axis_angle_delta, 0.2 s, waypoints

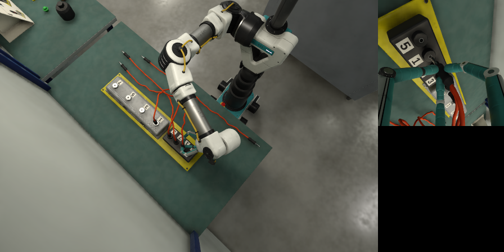R 607 -25 140, 28 -49 -83, 41 -72 56, 13, tips 0 -12 198, 12 6 198, -13 6 198. Camera 717 91 1141, -19 -15 -97, -61 79 0

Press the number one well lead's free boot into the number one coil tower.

position: 0.1 0.0 -0.1; rotation: -0.76 0.65 0.00 0.1; gripper: 0.0; thumb: 0.0 0.5 -0.2; index: -2.3 -0.8 -0.9; middle: 2.6 -0.5 -1.0
